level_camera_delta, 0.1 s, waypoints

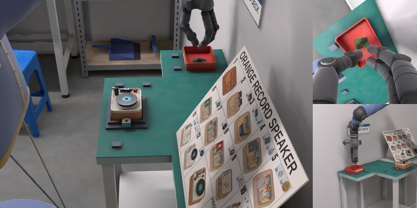R 145 620 1204, 13 99 -8, 82 -15 -55, 7, tips 0 -16 176, 15 14 178, -15 14 178. Camera 1505, 0 59 81, 100 0 0

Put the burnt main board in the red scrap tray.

R487489494500501501520t500487500i500513500m500513500
